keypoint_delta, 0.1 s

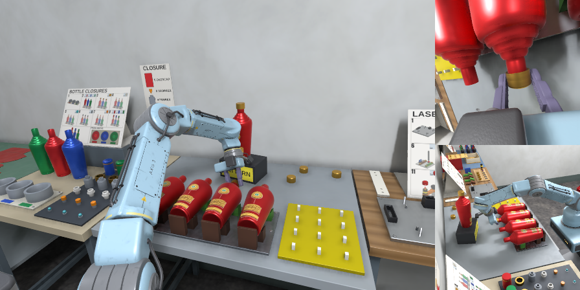R 43 442 819, 13 83 -54, -88 35 33, 34. Base. Camera 500, -3 34 94, 100 8 0

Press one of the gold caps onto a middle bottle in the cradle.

R499500498508496495490504503
